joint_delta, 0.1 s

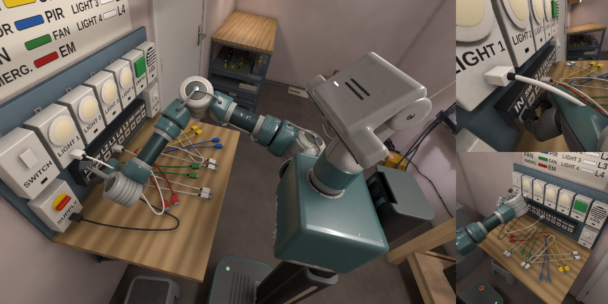R joints 101 12 -122 89 -131 90 6, 671 -51 123, 74 7 -67, 11 -99 2, 6, tips 13 36 123, 15 68 125, 6 45 63, -10 43 56, -22 42 51. Torso joints 697. Base. Camera 254 311 738, 2 -71 -71, -97 -18 15

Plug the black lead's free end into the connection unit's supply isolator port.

R500504498502496495500494t506532484i507463484m500500500r500500500l500500500 B500500499
